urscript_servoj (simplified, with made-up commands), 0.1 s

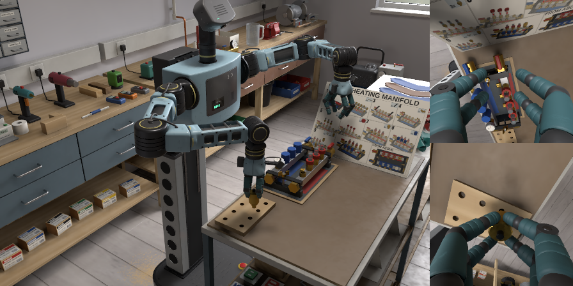R joints 90 65 -93 121 -92 87 -59, 409 -241 127, 1 0 -100, 41 -91 1, 2, tips 20 -9 129, 19 10 129, -19 12 130, -19 -13 130. L joints 106 61 -95 104 -80 97 28, 463 280 231, 0 0 -100, 97 -26 0, 37, tips 19 27 131, 19 -27 131, -19 -26 131, -19 27 131. Torso joints 738. Base. Camera 996 -1211 889, -54 71 -46, 80 60 -2
right: servoj([1.5659, 1.1395, -1.6244, 2.1076, -1.6116, 1.5221, -1.0278])
right: rq_move(250)
right: set_thumb([0.020, -0.009, 0.129])
right: set_index([0.019, 0.010, 0.129])
right: set_middle([-0.019, 0.012, 0.130])
right: set_ring([-0.019, -0.013, 0.130])
left: servoj([1.8564, 1.0723, -1.6539, 1.8122, -1.4021, 1.7005, 0.4833])
left: rq_move(170)
left: set_thumb([0.019, 0.027, 0.131])
left: set_index([0.019, -0.027, 0.131])
left: set_middle([-0.019, -0.026, 0.131])
left: set_ring([-0.019, 0.027, 0.131])
set_torso([0.738])
set_base([0.000, 0.000, 0.0000])

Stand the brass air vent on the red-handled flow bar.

right: servoj([1.5840, 0.8649, -1.5983, 2.0220, -1.5794, 1.5481, -1.4770])
right: rq_move(255)
right: set_thumb([0.019, 0.003, 0.123])
right: set_index([0.019, -0.011, 0.118])
right: set_middle([-0.019, -0.010, 0.118])
right: set_ring([-0.019, 0.010, 0.118])
left: servoj([1.8581, 1.0744, -1.6545, 1.8150, -1.4007, 1.7003, 0.4839])
left: set_ring([-0.019, 0.026, 0.131])
set_base([0.000, 0.000, -0.0001])
